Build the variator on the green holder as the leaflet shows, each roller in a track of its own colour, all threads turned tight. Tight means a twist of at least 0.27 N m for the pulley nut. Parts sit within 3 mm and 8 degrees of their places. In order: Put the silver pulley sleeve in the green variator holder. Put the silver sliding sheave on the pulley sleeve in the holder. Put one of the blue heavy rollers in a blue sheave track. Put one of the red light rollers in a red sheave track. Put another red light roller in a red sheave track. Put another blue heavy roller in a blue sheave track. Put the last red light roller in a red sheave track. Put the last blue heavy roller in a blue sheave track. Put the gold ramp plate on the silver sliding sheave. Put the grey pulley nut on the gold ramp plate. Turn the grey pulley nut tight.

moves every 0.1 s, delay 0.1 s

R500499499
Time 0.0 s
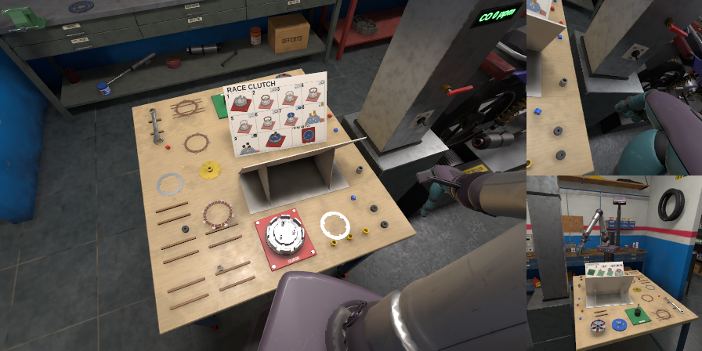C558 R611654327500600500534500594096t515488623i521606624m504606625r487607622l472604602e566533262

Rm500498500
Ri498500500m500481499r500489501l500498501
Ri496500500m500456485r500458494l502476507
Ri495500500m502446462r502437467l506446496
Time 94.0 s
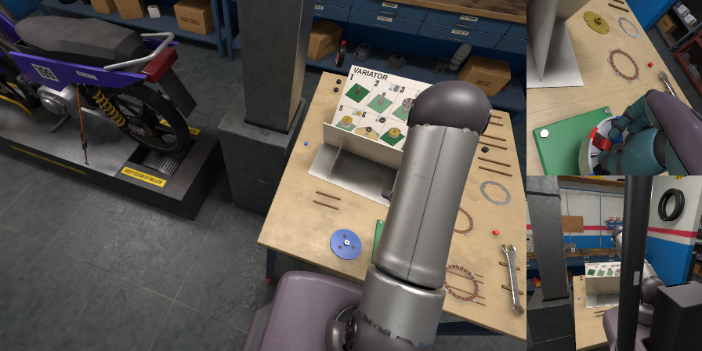C558 R618707318500600500595500530008t515531625i515563625m506544572r490540564l478539558e570571315

R500495499
R500489500t500499500
R499480503
R496473509500499500500t500495500i500505500m500500501r500500501
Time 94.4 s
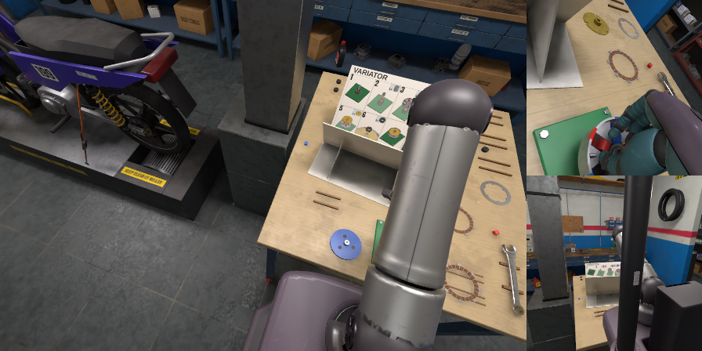C558 R618706318500600500595500530009t515530625i515563625m506544572r490540564l479539558e569570315

R490470520500498500500l500500501
R483472531499496499500m500500501
R473480542499494499500m500500501r500500501
R463489549498492499500
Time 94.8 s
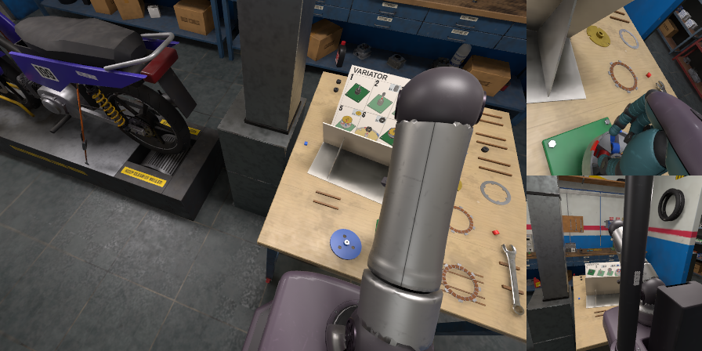C558 R615697325500600499594500533015t515526625i516568625m506544573r490540565l479539559e561564312

R452496549498490499500
R444501544498489499500
R437504537498488499500
R434507531498487499500
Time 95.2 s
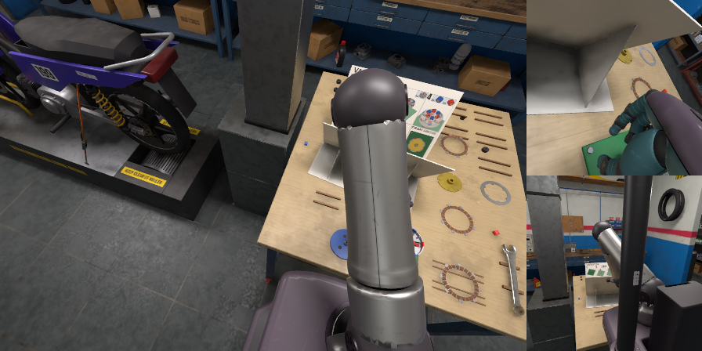C558 R601696340502600497591500542016t515526625i515568625m506544574r490540566l479539559e539566314

R431509526497487499500
R430511523497487498500
R430513522498486498500
R430514522498485498500
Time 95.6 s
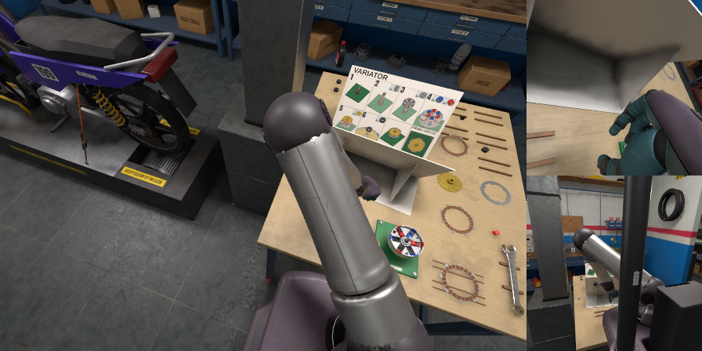C558 R580699349504600494584500555016t515526625i515568625m506544574r490540566l479539559e515573312

R431515524498484498500
R433515527497483498500
R436516533497483497500
R441516538497482497500
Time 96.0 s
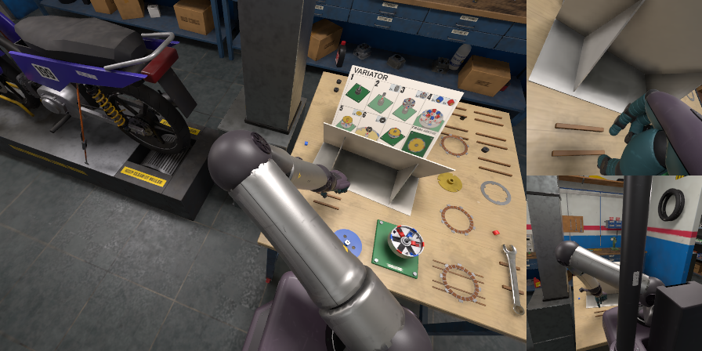C558 R559703357507599492573500568016t515526625i515568625m506544574r490540566l479539559e494584304

R448516546497481497500
R456515553498480497500
R467513560498480497500
R476512565498481497500
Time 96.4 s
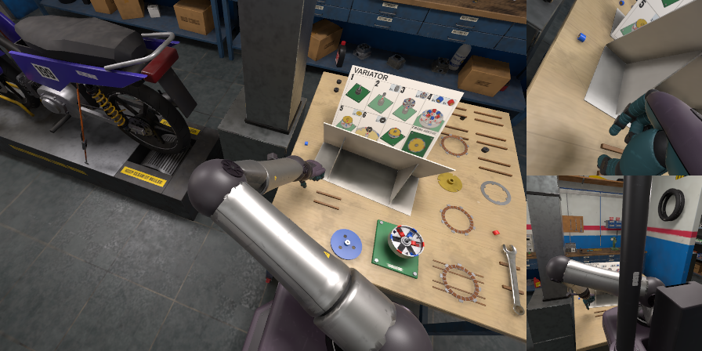C558 R543708371513599491558500581016t515526625i515568625m506544574r490540566l479539559e484597299

R487509568498482497500e519530527
R496507571499483497500
R504505571499484497500
R509504571500485497500
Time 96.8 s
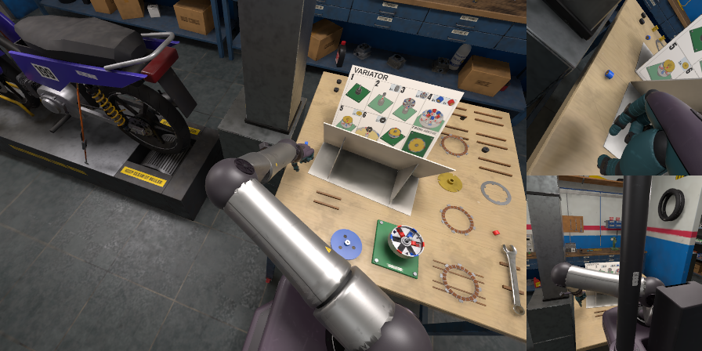C558 R538712393518598491541501591016t515526625i515568625m506544574r490540566l479539559e488606306

R514503571500486497500
R518501570500488498500
R520500565500489498500
R520499557500491498500
